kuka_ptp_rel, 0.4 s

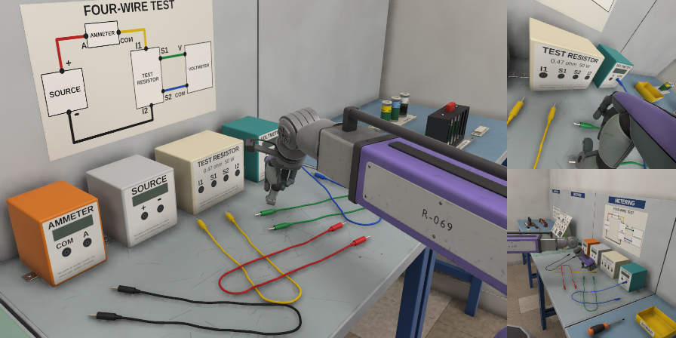R joints 43 91 71 -10 -56 35, 535 -462 64, 16 8 -98, 32 -95 -2, 18, tips 17 22 105, 17 74 106, 7 36 87, -9 32 79, -18 32 70. Torso joints 628. Base. Camera 304 426 532, 26 -88 -40, -96 -28 0

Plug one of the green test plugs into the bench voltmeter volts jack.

PTP_REL {A1 6.41, A2 -1.14, A3 -19.6, A4 16.51, A5 0.07, A6 -28.37}
GRIP(18.5)
